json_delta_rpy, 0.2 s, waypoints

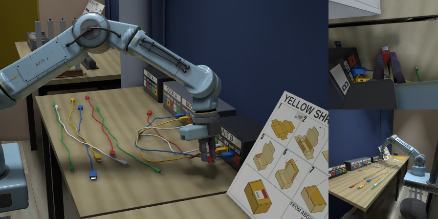R 654 -282 74, 4 -26 -97, -99 -15 0, 15. Base. Camera 127 -1364 608, 32 89 -32, 94 -34 0

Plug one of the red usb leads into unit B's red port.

{"arm": {"position": {"x": 4.4, "y": 4.6, "z": 8.2}, "rotation": {"roll": -0.5, "pitch": -0.1, "yaw": 9.5}, "grip": 0.00}}
